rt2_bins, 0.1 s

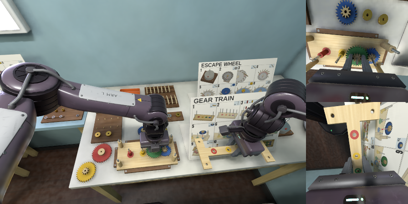R 319 -334 143, -1 0 -100, 100 0 -1, 29. L 386 -41 56, 0 0 -100, 0 -100 0, 27. Base. Head -6 49. Camera 133 -11 667, 65 -7 -75, -10 -99 0

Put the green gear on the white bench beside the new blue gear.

0 128 128 128 128 128 128 211 128 128 128 128 128 128 216 128 128 128 128 128
